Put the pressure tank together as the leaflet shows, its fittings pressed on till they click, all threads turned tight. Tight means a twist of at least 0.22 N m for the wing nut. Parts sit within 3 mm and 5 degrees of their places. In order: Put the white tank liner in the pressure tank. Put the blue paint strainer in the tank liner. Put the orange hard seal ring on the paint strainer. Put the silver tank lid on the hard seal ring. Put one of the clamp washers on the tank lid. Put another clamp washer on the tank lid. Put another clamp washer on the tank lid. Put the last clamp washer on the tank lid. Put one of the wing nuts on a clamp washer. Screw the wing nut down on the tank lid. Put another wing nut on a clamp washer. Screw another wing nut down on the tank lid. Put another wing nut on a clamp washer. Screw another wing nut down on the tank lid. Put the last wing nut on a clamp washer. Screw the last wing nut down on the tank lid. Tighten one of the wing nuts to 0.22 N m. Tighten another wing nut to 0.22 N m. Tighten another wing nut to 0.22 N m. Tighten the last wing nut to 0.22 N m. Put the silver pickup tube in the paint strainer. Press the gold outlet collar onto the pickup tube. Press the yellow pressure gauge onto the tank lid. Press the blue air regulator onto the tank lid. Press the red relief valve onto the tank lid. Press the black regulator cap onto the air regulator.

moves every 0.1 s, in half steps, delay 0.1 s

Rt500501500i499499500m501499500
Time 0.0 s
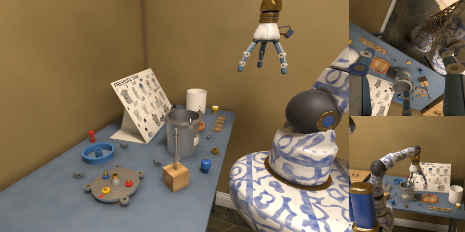C523 R580529436500600499468499405142t500418647i571541647m429541647e629474370

Rt500505500i493496501m507496501
Rt500523506i477487506m523487506
Rt500539507i474485505m526485505
Rt500539504i474485503m526485503
Rt500539499i474485499m526485499
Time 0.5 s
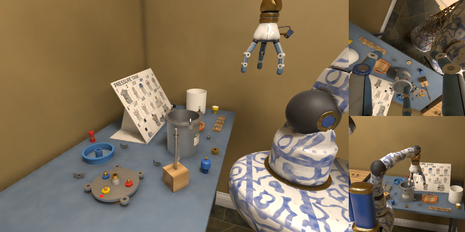C523 R580529436500600499467499405094t500447653i549528652m451528652e629474370

Rt500535494i476486498m524486498
Rt500526494i479488498m521488498
Ri481489497m518489497
Ri484491496m516491496
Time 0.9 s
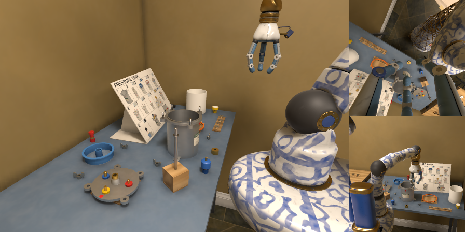C523 R581529436500600499467499405026t500488648i522513650m478513650e629474370

hold
hold
hold
R500498500
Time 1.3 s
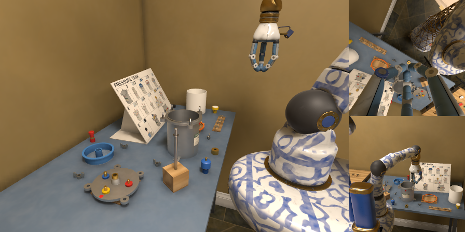C523 R581529436500600499467499405005t500490647i509505647m491505647e629474370

R500488500e500488500
R500472500e500472500
R500458500e500460500
R500450500e498456499
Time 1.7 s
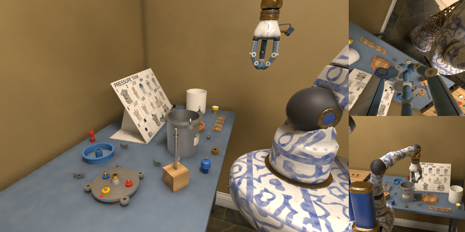C523 R581525436500600499467499405004t500490647i509505647m491505647e629469370

R500450500e498456499
R500454500e499458502
R500462500e502460501
R500478500e502466501
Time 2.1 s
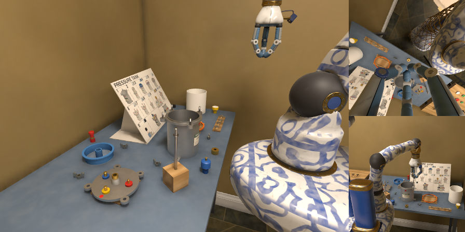C523 R581515436500600499467499405004t500490647i509505647m491505647e629460370

hold
hold
hold
hold
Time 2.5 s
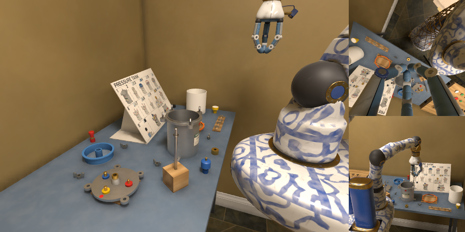C523 R581513436500600499467499405004t500490647i509505647m491505647e629458370

hold
B500498500
B499492500
R499500502 B497483500
B496475499
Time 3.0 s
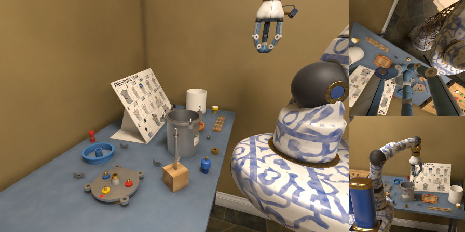C523 R581513437500600500467500405004t500490647i509505647m491505647e630457374

B496469499
B495463500
B494459500
B493456499
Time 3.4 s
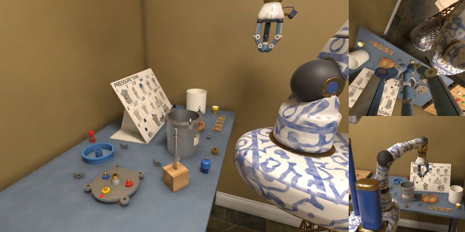C523 R588513450500600500467500405004t500490647i509505647m491505647e637457387

B493455499
B494456499
B495459499
B495464499
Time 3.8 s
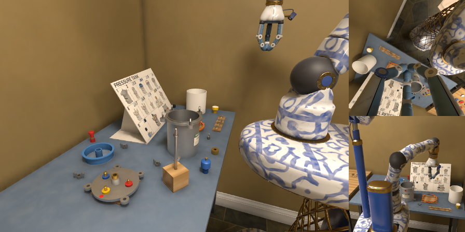C523 R597513467500600499467499406004t500490647i509505647m491505647e646457404

B495470500
B496476500
B498484500
hold
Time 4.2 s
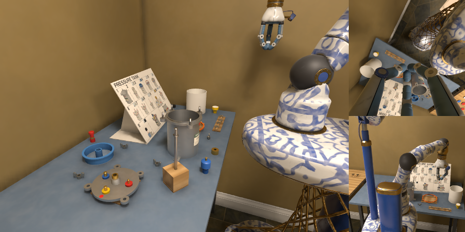C523 R603513478500600499467499406004t500490647i509505647m491505647e651457413

hold
hold
hold
hold
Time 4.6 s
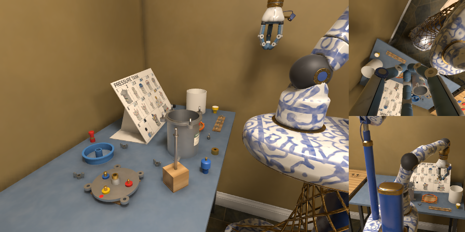C523 R603513479500600499467499406004t500490647i509505647m491505647e651457413

hold
R479518519500502500500t500499500
R456538542
R433556563500504500500
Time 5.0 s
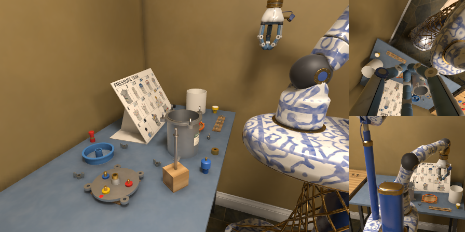C523 R600516481500600499466499406004t500490647i509505647m491505647e647456418

R423566571500506500500e434486580
R416570577502506501500e440502596
R415570579503506503500e450520605
R415570579503506503500e457536608
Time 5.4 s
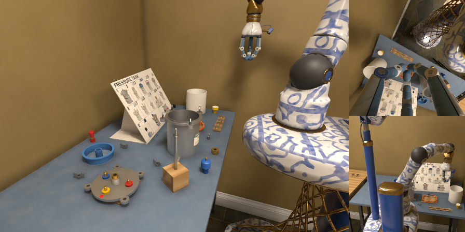C523 R584530497501600498463498407005t500489647i509505647m491505647e634456438

R415570579504506502500e455548609
R414570578504506502500
R415570579504506502500
R415572579504506502500
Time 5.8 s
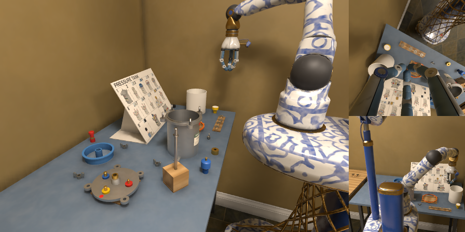C523 R566545513500600498459498409005t500489647i509505647m491505647e623468462

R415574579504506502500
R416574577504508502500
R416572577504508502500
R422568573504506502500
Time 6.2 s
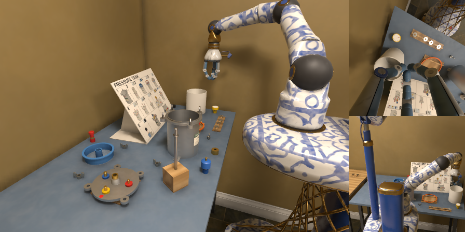C523 R549560530500600498454498411005t500489647i509505647m491505647e605487478

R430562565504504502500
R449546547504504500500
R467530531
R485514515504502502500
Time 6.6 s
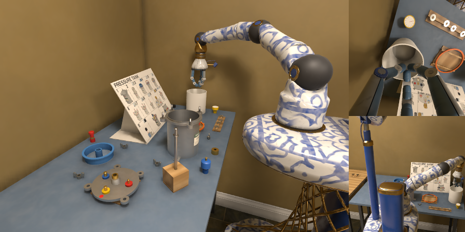C523 R536571542501600499452499412005t500489647i509505647m491505647e590501483

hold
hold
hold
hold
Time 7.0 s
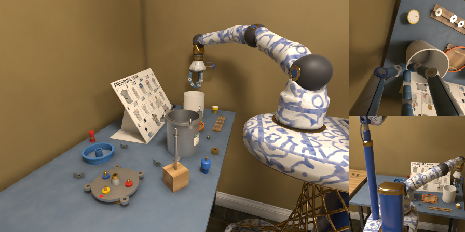C523 R535573543500600500451500413005t500489647i509505647m491505647e590502483

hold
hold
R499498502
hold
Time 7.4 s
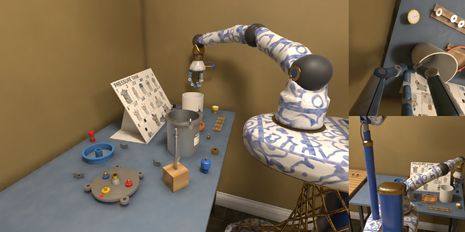C523 R535572543500600500451500413005t500489647i509505647m491505647e590502483

hold
hold
R492492473
R484486443
R480490421e522446484
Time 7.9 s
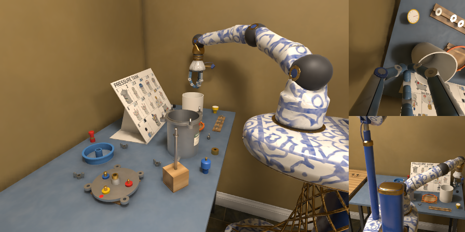C523 R534572541500600500451500413005t500489647i509505647m491505647e591500482

R478500416498500499500e515452480
R481506433
R488506458
R495504481
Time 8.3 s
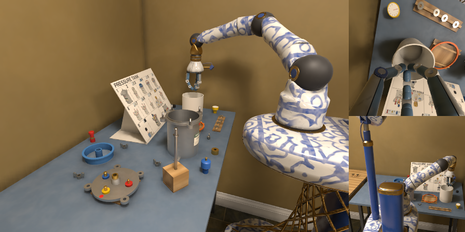C523 R530572524500600500451500413005t500489647i509505647m491505647e595490479

R499502493
hold
hold
hold
R495530498
